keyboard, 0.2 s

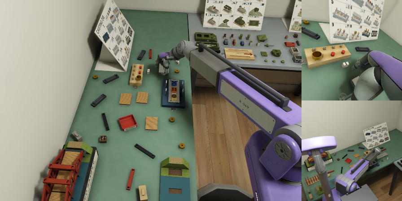R 72 901 1027, -20 97 -14, -53 1 85, 37, tips 15 11 122, 15 89 122, 6 37 87, -9 31 79, -18 32 70. Base. Camera 975, 1 75 66, 100 -2 0

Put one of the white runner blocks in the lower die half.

> a28 f9 w25 k1 e19 j4 x9 thumb 0 2 0 index 0 -8 0
